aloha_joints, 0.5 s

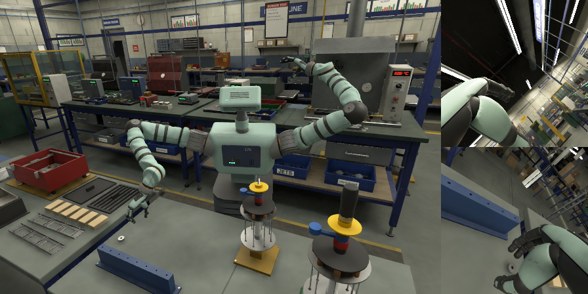R joints 118 98 -124 129 77 -83 135, 450 -400 134, 0 1 -100, 69 -73 -1, 39, tips 13 14 105, 20 65 105, 5 66 105. L joints 138 81 15 114 156 -49 75, -152 207 661, -38 -78 -50, 25 43 -87, 81, tips 13 10 103, 18 -89 104, 3 -90 105. Torso joints 184. Base. Camera 1229 134 812, -90 -19 -39, -19 98 -4
[2.400, 1.412, 0.264, 1.994, 2.722, -0.863, 1.301, 1.00, 0.013, 0.010, 0.103, 0.018, -0.089, 0.104, 0.003, -0.090, 0.105, 2.066, 1.717, -2.173, 2.257, 1.346, -1.450, 2.350, 0.49, 0.013, 0.014, 0.105, 0.020, 0.065, 0.105, 0.005, 0.066, 0.105, 0.184, 0.000, 0.000, 0.000]

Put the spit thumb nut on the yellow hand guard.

[2.399, 1.411, 0.266, 1.994, 2.722, -0.863, 1.301, 1.00, 0.013, 0.010, 0.103, 0.018, -0.089, 0.104, 0.003, -0.090, 0.105, 1.861, 1.741, -2.204, 2.007, 1.191, -1.226, 2.330, 0.49, 0.013, 0.013, 0.105, 0.020, 0.066, 0.105, 0.005, 0.066, 0.105, 0.184, 0.000, 0.000, 0.000]
